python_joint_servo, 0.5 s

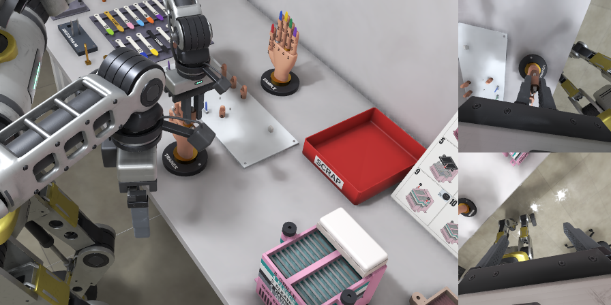R joints -6 122 37 121 -48 95 -135, 296 -274 1157, 0 0 -100, 0 -100 0, 110. L joints 109 32 -108 112 -78 77 12, 389 97 971, 0 0 -100, -89 -45 0, 16. Torso joints 408. Base. Camera 334 -767 1758, 11 68 -72, 99 -10 6
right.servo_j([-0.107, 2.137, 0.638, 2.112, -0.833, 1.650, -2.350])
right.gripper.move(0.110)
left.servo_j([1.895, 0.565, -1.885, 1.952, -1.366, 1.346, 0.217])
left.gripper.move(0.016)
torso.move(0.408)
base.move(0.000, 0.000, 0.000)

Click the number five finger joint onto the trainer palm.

right.servo_j([-0.113, 2.141, 0.638, 2.107, -0.834, 1.648, -2.353])
left.servo_j([1.822, 0.553, -1.928, 1.947, -1.451, 1.286, 0.235])
left.gripper.move(0.000)
